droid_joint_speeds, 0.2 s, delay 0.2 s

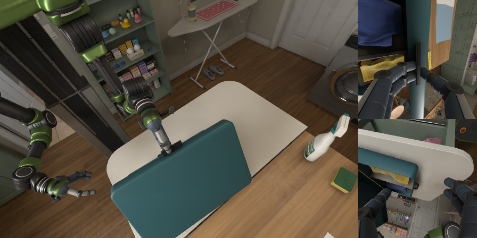R joints 15 -26 130 59 -61 161, 398 -119 163, 20 69 -70, -94 -6 -32, 100, tips 0 -59 146, 12 57 147, -12 58 147. L joints 6 10 136 17 -68 167, 601 224 372, 62 -8 -78, 76 -18 62, 2, tips 0 11 145, 12 -9 146, -12 -7 146. Torso joints 723. Base. Camera 872 154 895, -53 27 -81, 60 79 -13

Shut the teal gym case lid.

[0.00, 0.00, 0.00, 0.00, 0.00, 0.00, 0.21, 0.000, 0.000, 0.000, 0.000, 0.000, 0.000, 0.000, 0.000, 0.000, -0.01, -0.25, 0.09, -0.02, 0.24, -0.06, 1.00, 0.000, 0.000, 0.000, 0.000, 0.000, 0.000, 0.000, 0.000, 0.000, 0.000, 0.000, 0.000, 0.00]
